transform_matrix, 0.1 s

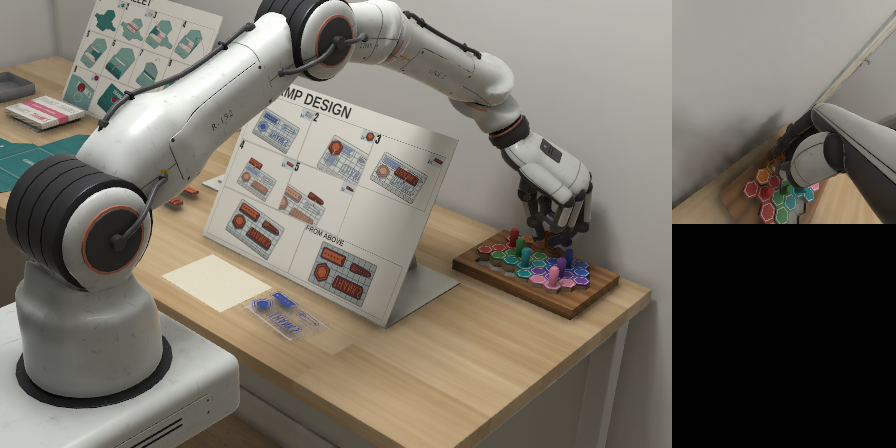R 873 -107 65, 11 8 -99, 39 -92 -3, 4, tips 21 53 176, 34 79 178, 8 78 178, -14 59 86, -31 57 78. Base. Camera -426 -792 802, 66 59 -46, 67 -74 2
matrix: 0.914 0.388 0.114 0.873 0.381 -0.921 0.080 -0.107 0.136 -0.030 -0.990 0.065; gripper: 0.004; thumb: 0.021 0.053 0.176; index: 0.034 0.079 0.178; middle: 0.008 0.078 0.178; ring: -0.014 0.059 0.086; little: -0.031 0.057 0.078
base: 0.000 0.000 0.000

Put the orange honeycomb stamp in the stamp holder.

matrix: 0.915 0.387 0.115 0.873 0.380 -0.922 0.080 -0.106 0.137 -0.030 -0.990 0.060; gripper: 0.000; thumb: 0.021 0.056 0.176; index: 0.033 0.076 0.177; middle: 0.008 0.077 0.177; ring: -0.014 0.059 0.087; little: -0.030 0.057 0.078
